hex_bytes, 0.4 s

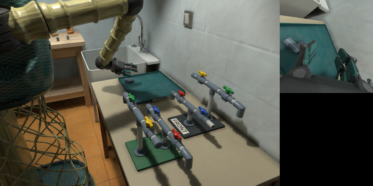R -66 536 1301, 80 43 42, 60 -65 -46, 67. Base. Camera 653, -1 48 88, 100 2 0

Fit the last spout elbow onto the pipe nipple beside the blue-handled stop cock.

9027307CD897823BF9664800800800
